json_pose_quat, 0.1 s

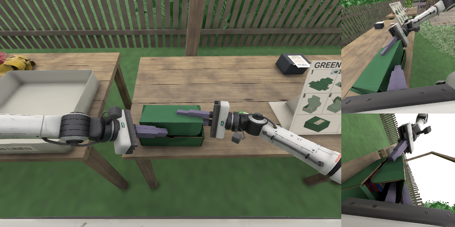R 480 -36 913, 24 96 -12, 45 0 89, 11. L 404 27 912, 28 -78 -57, -94 -34 0, 0. Base. Head 0 53. Camera 144 0 1362, 61 0 -79, 0 -100 0
{"right": {"position": [0.480, -0.036, 0.913], "rotation": [0.068, -0.257, -0.704, -0.659], "gripper": 0.011}, "left": {"position": [0.404, 0.027, 0.912], "rotation": [0.268, 0.724, -0.510, 0.380], "gripper": 0.000}, "base": [0.000, 0.000, 0.000], "head": [0.000, 0.919]}

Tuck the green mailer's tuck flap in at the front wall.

{"right": {"position": [0.475, -0.034, 0.904], "rotation": [0.039, -0.224, -0.707, -0.669], "gripper": 0.000}, "left": {"position": [0.402, 0.030, 0.905], "rotation": [0.262, 0.729, -0.506, 0.381]}, "head": [-0.003, 0.918]}
